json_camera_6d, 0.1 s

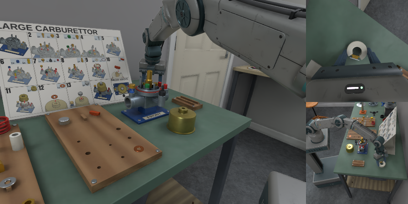R -5 -80 847, -3 80 60, 98 14 -15, 61. Camera 243, 7 -93 -36
{"arm": {"position": [-0.005, -0.080, 0.847], "rotation": [0.201, -0.582, 0.788, 0.979, 0.140, -0.146], "gripper": 0.061}}

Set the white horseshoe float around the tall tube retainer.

{"arm": {"position": [-0.004, -0.103, 0.814], "rotation": [0.338, -0.559, 0.757, 0.941, 0.189, -0.281], "gripper": 0.058}}
